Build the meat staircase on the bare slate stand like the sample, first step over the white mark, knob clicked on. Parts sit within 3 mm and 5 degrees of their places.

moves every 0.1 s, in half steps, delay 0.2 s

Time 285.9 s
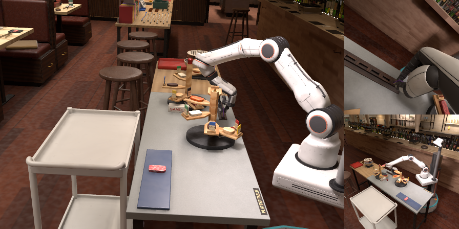C523 R576685716499600500600501496000t522556676i523576678m509562599r486557588l470557579e611586642

R501478498m500500496r500501496l500501497
R500460497500498500500
R496444495498486503500m500500496r499501496l500501497
R494440491494474508500
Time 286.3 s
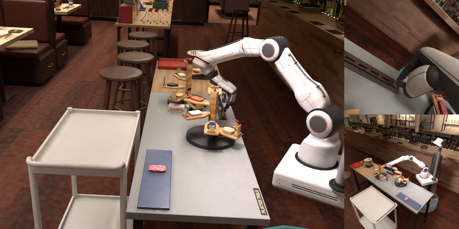C523 R576682715499600501600501496000t521556676i523575678m509562594r486558584l470558576e612585641

R491442489493468510500m500501497r499501497l500501498
R489450488491466509500m500502498r500502498
R489452488491466509500
R488454489491466509500
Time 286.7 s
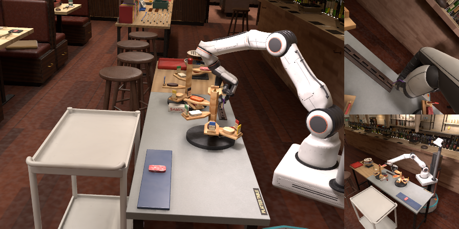C523 R574668713494600494598507519000t521556676i523575678m509563590r486559580l469559573e617576634

R486454488490464508500
R486454488491464506500
R486454488491466506500
R485452487488466506500
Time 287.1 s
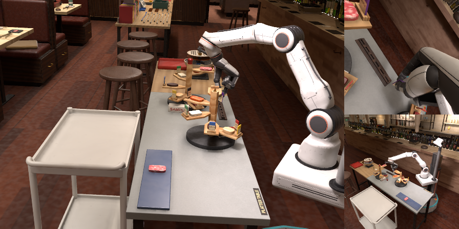C523 R571660710491599486590514541000t521556676i523575678m509564590r486560580l469559573e621572631

R484448489488464506500
R483448486489464505500
R483446483488466504500
R481446482488466504500
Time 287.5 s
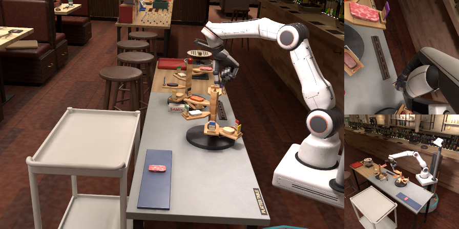C523 R568649707493597475575522562000t521556676i523575678m509564590r486560580l469559573e624569627

R479448481489464502500
R480448473487464501500
R479452468487466501500
R476458464487466501500
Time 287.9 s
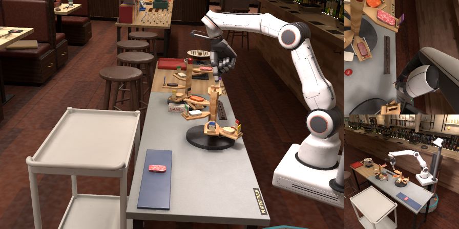C523 R563638703500594465556529578000t521556676i523575678m509564590r486560580l469559573e625568625

R475468458488464499500
R477480457487466498500
R482494463490474498500
R490504476494482498500
